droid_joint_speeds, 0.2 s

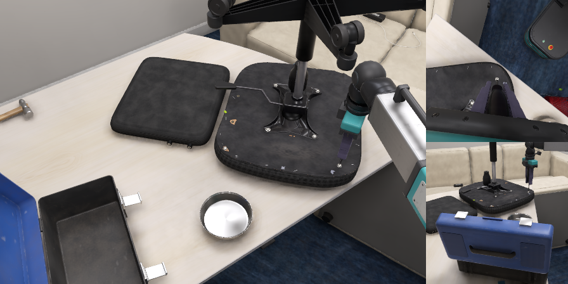R joints 24 87 174 0 -87 -54, 683 -280 146, 0 1 -100, -50 87 0, 32. Torso joints 685. Camera 239 413 1070, 56 -33 -76, -54 -84 -3

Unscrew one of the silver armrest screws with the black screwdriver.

[0.00, 0.00, 0.002, 0.00, -0.01, -1.71, 1.00, 0.000]
